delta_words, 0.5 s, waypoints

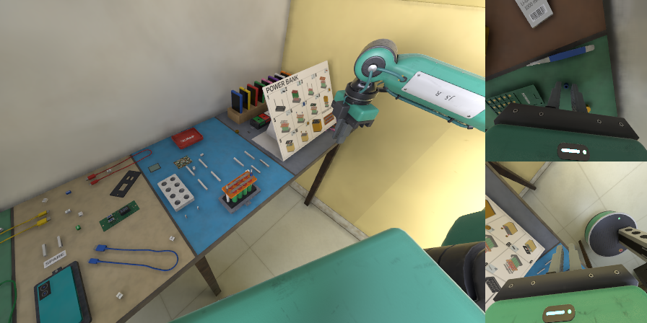R 285 348 427, 0 100 0, 20 0 -98, 11. L -949 541 39, 0 100 1, -19 -1 98, 20. Base. Camera 561, 0 73 69, 100 0 0

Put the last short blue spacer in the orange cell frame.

R right 0 L left 1 down 7 tipright 1 B500500500
